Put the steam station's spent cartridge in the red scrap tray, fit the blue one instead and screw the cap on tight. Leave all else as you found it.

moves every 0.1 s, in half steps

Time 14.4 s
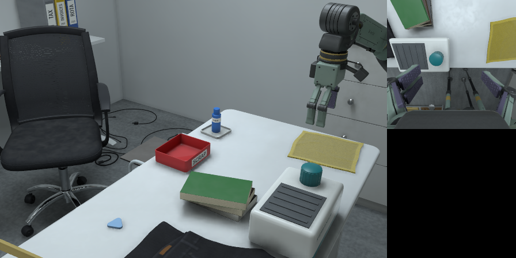C527 R585608486500600500556500583120e650582537

hold
hold
R502500497 B501500500
R506500495 B503500500
R507500493 B505499500
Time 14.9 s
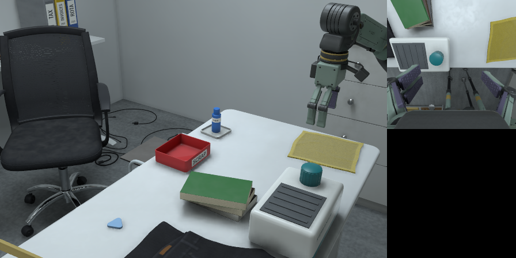C527 R586608485500600500556500583120e650582537

R509500491 B506499500
R511500491 B508499500
R514500488 B509499500
R514502488 B510499500
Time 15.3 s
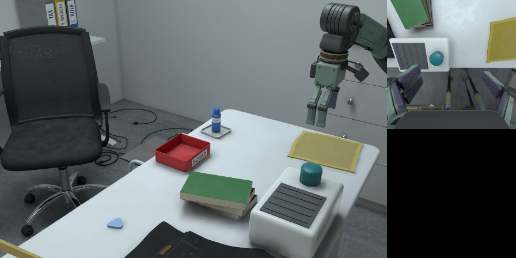C527 R585608485500600500556500583120e649582539

R518500486 B511499500
R520498482 B512498500
R520500482 B513498500
R521500481 B514498500
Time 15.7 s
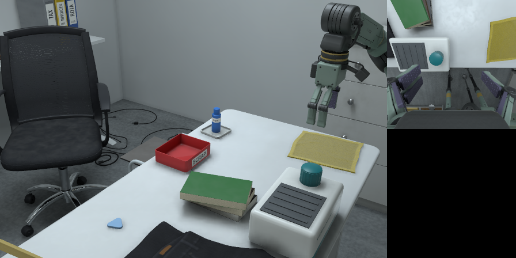C527 R586608485500600500556500583120e646581542

R522500479 B515498500
R522500479 B516498500
R525500479 B516498499
R525500476e512490497 B516498499
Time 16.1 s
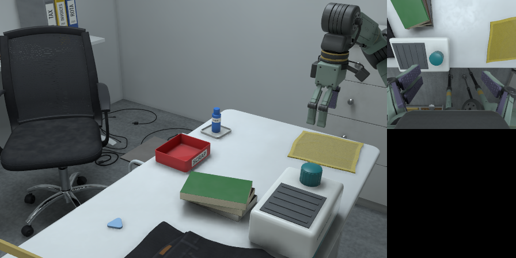C527 R586608485500600500556500583120e643580547

R525500479 B516498500
R526500477 B517498500
R524502478 B517498500
R524500478 B517498500
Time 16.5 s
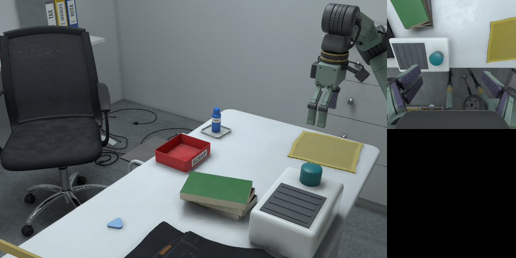C527 R586608485500600500556500583120e639578551

R525498479 B516498500
R525500479 B516498500
R524500480 B515498500
R521500481 B514498500
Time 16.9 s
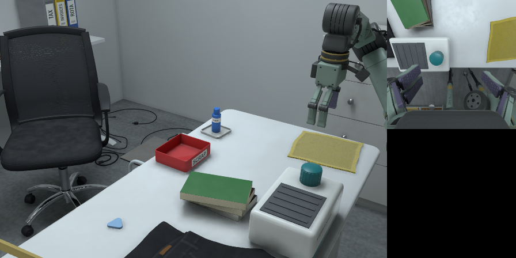C527 R586608485500600500556500583120e635577554

R520500482e508490496 B513499500
R520500482e509490494 B513499500
R517500483 B512499500
R515502486 B510498500
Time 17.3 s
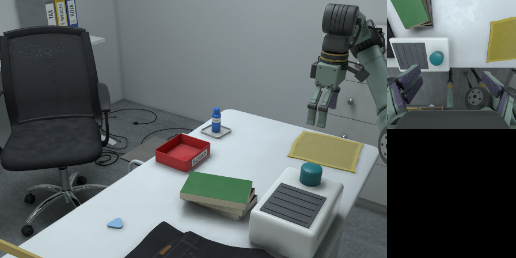C527 R585608485500600500556500583120e632575557

R514500488 B509498500
R513498489 B508499500
R509500491 B507500500
R507500493 B505500500
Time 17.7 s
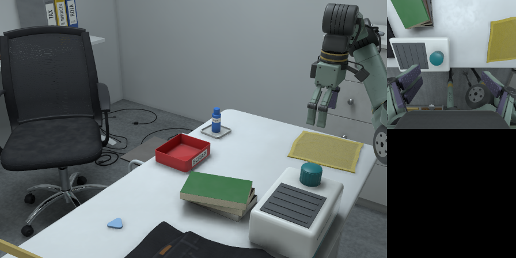C527 R585608485500600500556500583120e629575559

R505500496 B503499500
R504500498 B502499500
R501500498
hold
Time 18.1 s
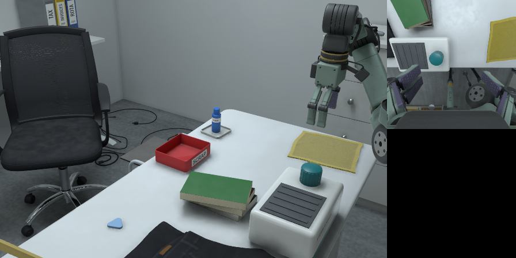C527 R586608485500600500556500583120e629574559

hold
hold
hold
R498504499500518500460e489506502
R498508496500540500460e476512505
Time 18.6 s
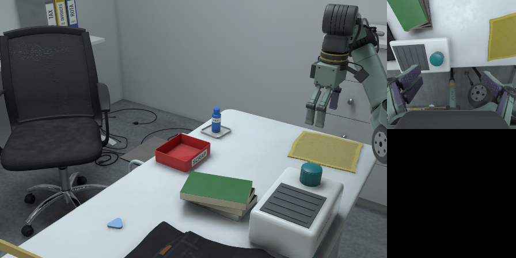C527 R585608485500600500563500577119e628575559

R496512492500564500460e469514505
R494514491500582500460e469514502
R495516489500596500460e463518503
R495518489500600500500e472514502
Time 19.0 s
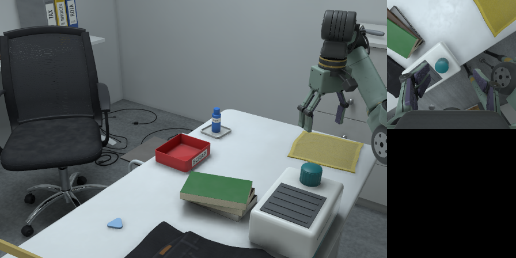C527 R584611483500600500597500526088e621578560

R495518489500602500500e477510501
R495518489500602500500e484506498
R494518488500602500500e481506499
R494518488500602500500e481508499
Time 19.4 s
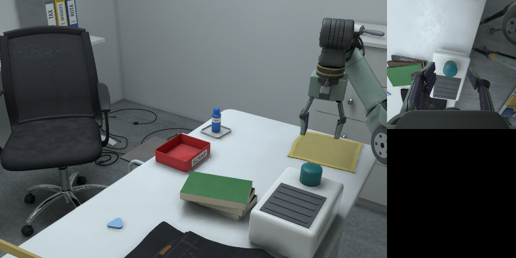C527 R583615480500600500588500452070e617579560

R494518488499602502500e474514498
R495518489499600502500e477512498
R494516488500602500500e482506497
R494516488500602500500e478508496
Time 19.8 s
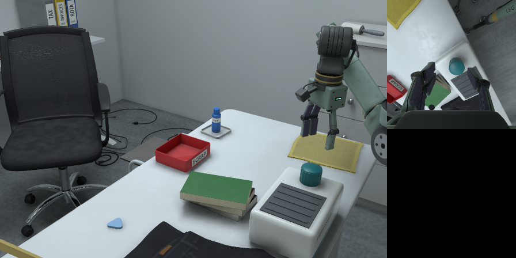C527 R582619478500600500539500408070e612581560

R494518488500600500500e480508498
R495520489500604500500e485504497
R495518489500602500500e481508496
R494516488499600502500e477512498
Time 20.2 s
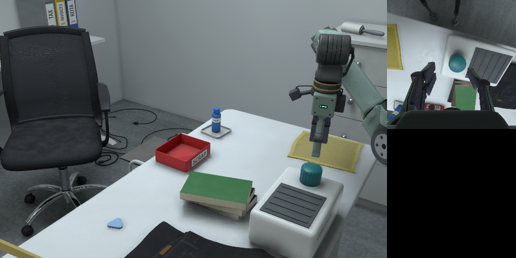C527 R581623475500600500457500410070e608583559

R494518488500602500500e478510496
R494518491500602500500e484508495
R495518489500602500500e492500494
R495516489500596500500e519472491
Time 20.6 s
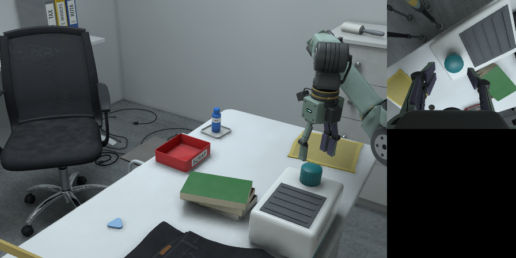C527 R580627473500600500407500463070e605584558

R494514491500584500500e531460488
R497510493500566500500e510482493
R498506496500540500500e496502499
R498504499499520502500
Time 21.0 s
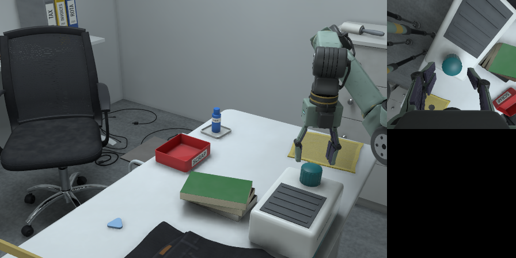C527 R579629472500600500400500504070e608580556

hold
hold
hold
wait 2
R500508500501494498500
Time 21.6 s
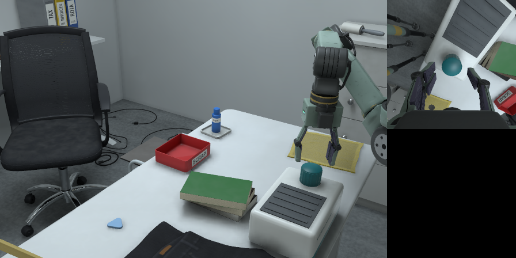C527 R579629472500600500400500505070e608580556

R498518499501490498500
R497534500500488500500
R499546502500488500494e486524509
R500550500500492500500e486522509
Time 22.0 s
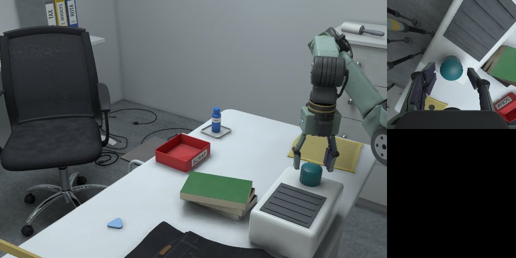C527 R579636472500600500400500497069e606583557

R500546500e491514506
R500532500
R500516500
R500504500
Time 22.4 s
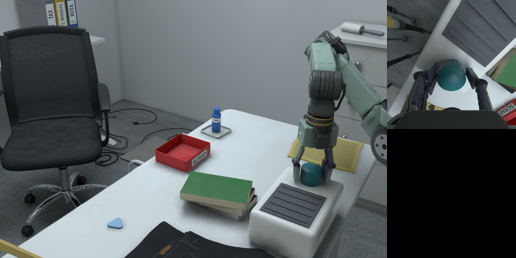C527 R578643472500600500400500496064e604585558

hold
R500500500
hold
R500500500500500500478
hold
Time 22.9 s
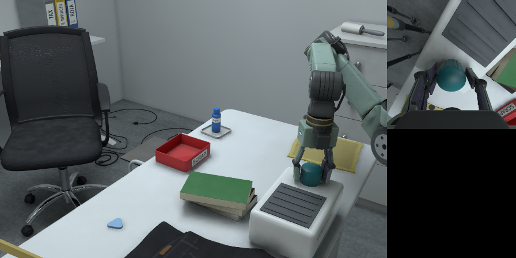C527 R578643472500600500400500496060e604585558

hold
hold
hold
hold
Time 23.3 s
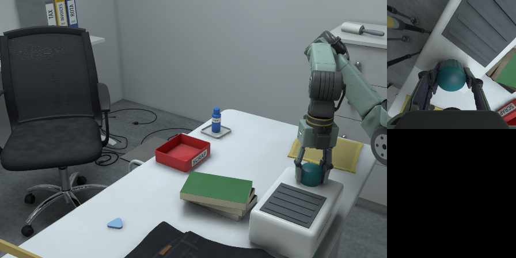C527 R578643472500600500400500496052e604585558

hold
hold
R500500500500494500500
R500500500500456500500
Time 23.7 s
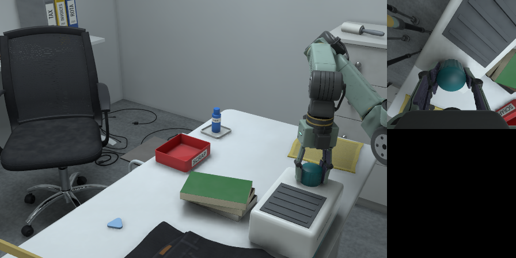C527 R578643472500600500400500492051e604585558

R500498500500414500500e454560509
R500496500500390500500
R500496500500388500500
R500496500500390500500e460554498
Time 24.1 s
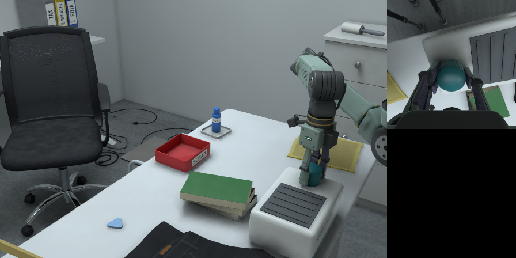C527 R579643472500600500436500423051e594598559

R500496500500390500500e475532497
R500496500500392500500e496504499
R500496500500390500500e503496500
R500496500500392500500e503496500
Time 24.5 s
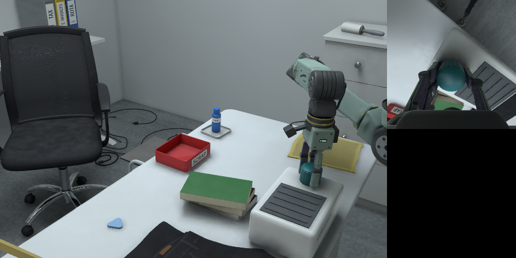C527 R579643472500600500511500401051e591602559

R500496500500392500500e500500500
R500496500500390500500e504492498
R500496500500392500500e501496498
R500496500500390500500e497502498
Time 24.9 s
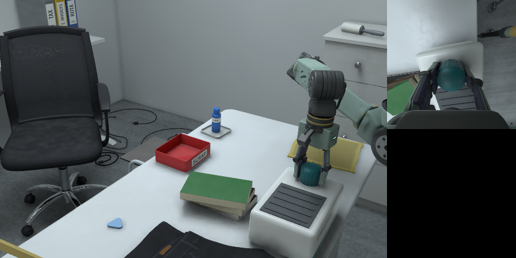C527 R579643472500600500580500440051e592602559

R500496500500390500500e498500496
R498496499500390500500e504490498
R498496499500390500500e504492501
R498496499500390500500e495502496
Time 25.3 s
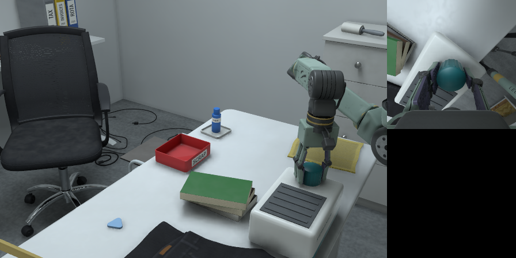C527 R579643472500600500599500516051e592601559

R498496499500390500500e497500498
R498496499500392500500e500496497
R498496499500392500500e501494498
R498496499500388500500e498498496
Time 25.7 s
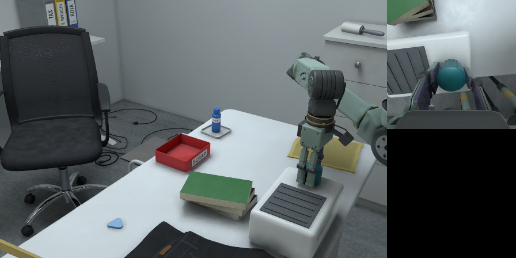C527 R579643472500600500557500582051e592602559

R498496499500392500500e496504499
R498496499500390500500e497500498
R498496499500388500500e500496497
R500496497500392500500e500496500
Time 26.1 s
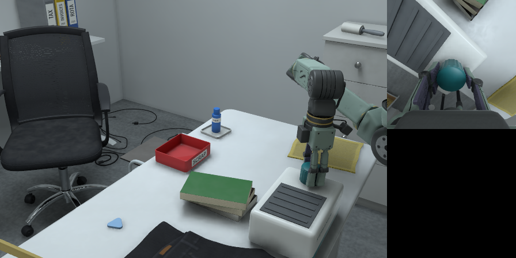C527 R579642472500600500479500598051e591602559

R500496497500390500500e498498499
R501496498500390500500e488512496
R501496498500398500500
R501496498500434500500
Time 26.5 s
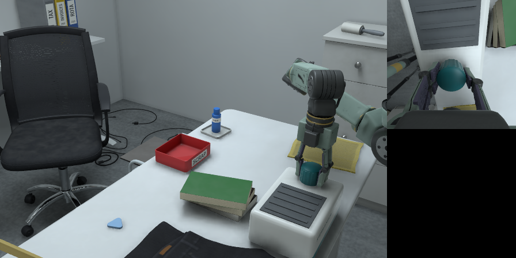C527 R579642472500600500418500557051e588606558

hold
hold
hold
R500500500500500500500
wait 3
R500500500500500500510
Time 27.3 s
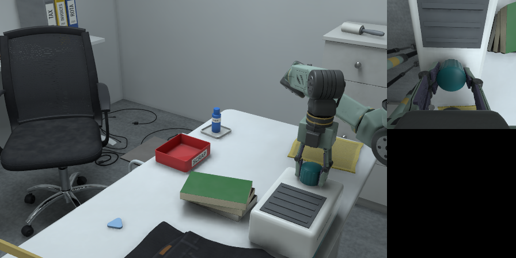C527 R578642472500600500415500553051e587608557

R500500500500500500509
hold
hold
hold
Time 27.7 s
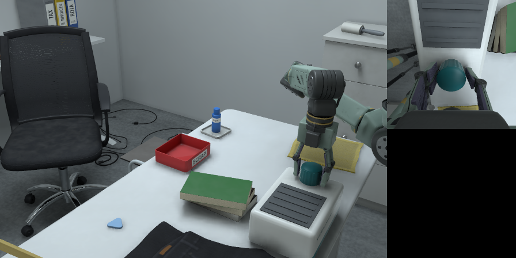C527 R578642472500600500415500553062e587608557

hold
R500500500500518500500
R501498498500560500500
R501496498500598500500e547432510
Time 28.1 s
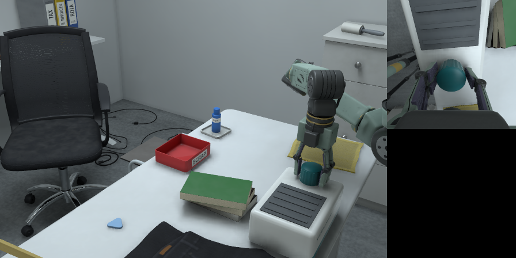C527 R579642472500600500427500568061e589605558

R500498500500612500500
R499500502500614500500
R500500500499610502500e527466500
R500500500499614502500e509492501
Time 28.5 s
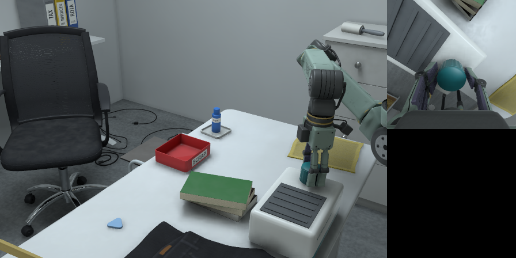C527 R579642472500600500501500600061e599592559

R500500500500614500500e499502502
R500500500500612500500e497504500
R501500498500612500500e497502500
R500500500500612500500e498504503
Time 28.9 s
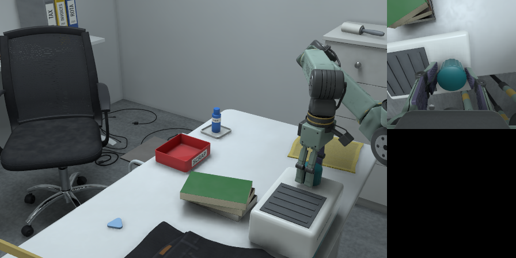C527 R579642472500600500574500567061e598592559

R500500500500614500500e504494501
R500500500500614500500e502500501
R500500500500612500500e502500501
R500500500499612502500e500502503
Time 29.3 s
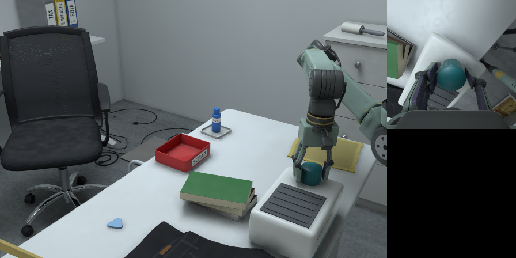C527 R579642472500600500599500489061e599592559

R500500500500612500500e499502502
R500500500500612500500e500500500
R500502500500612500500e497504500
R500500500500610500500e502498501
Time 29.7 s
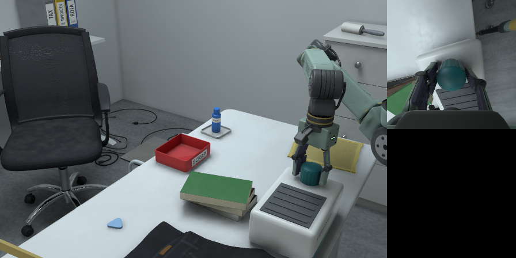C527 R579642472500600500558500419061e598592559

R500500500500612500500e500500500
R500500500500612500500e501498498
R500500500500610500500e500500500
R500500500500612500500e497504500
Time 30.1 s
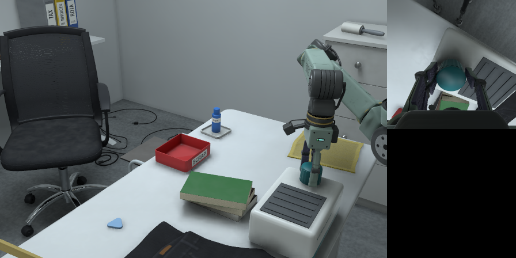C527 R578642472500600500479500402061e599591559

R500502500500612500500e498502499
R500502500500612500500e507490497
R500500500500614500500e511486498
R500500500500598500500e520476497
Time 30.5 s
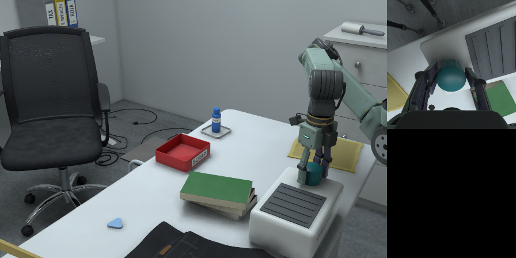C527 R579642472500600500414500449061e600590559

R500500500500554500500
hold
hold
R500500500500500500481
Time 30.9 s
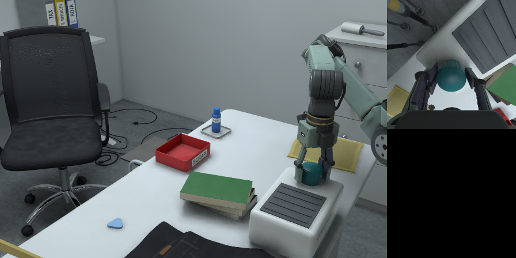C527 R579642472500600500404500471061e602588559

hold
hold
hold
hold
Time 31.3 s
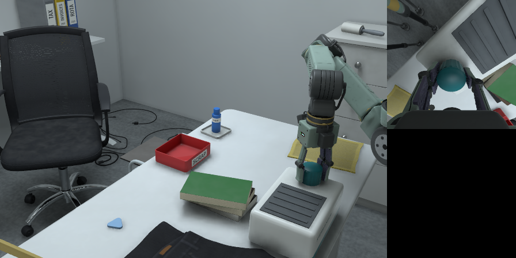C527 R579642472500600500404500472052e602587559

hold
hold
hold
R500500500500482500500
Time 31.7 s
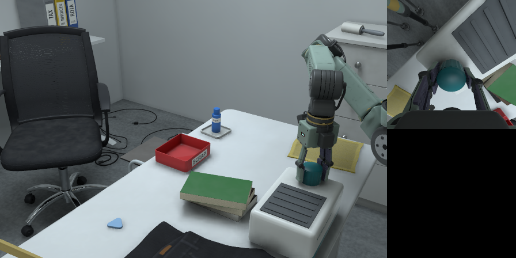C527 R579642472500600500404500472052e602587559

R500498500500440500500e466542503
R500498500500402500500
R500496500500390500500
R500496500500386500500e462548495
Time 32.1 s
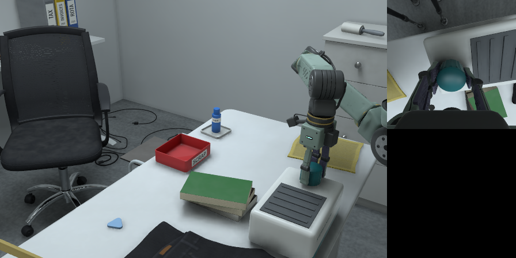C527 R579642472500600500438500422052e593599559

R500496500500388500500e482522497
R500496500500390500500e498500499
R500496500500390500500e500498497
R498496499500386500500e501496498
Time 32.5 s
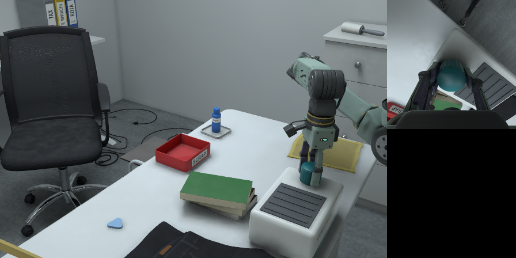C527 R579642472500600500515500401052e591602559

R498496499500386500500e498498499
R498496499500388500500e500496500
R498496499500388500500e504492501
R498496499500386500500e503494500
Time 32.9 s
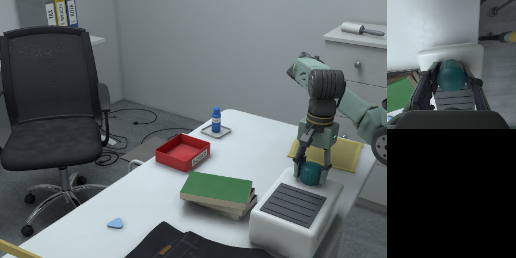C527 R579642472500600500584500445052e592601559

R498496499500386500500e496504499
R498496499500388500500e496504499
R498496499500386500500e498500499
R500496497500386500500e500498500
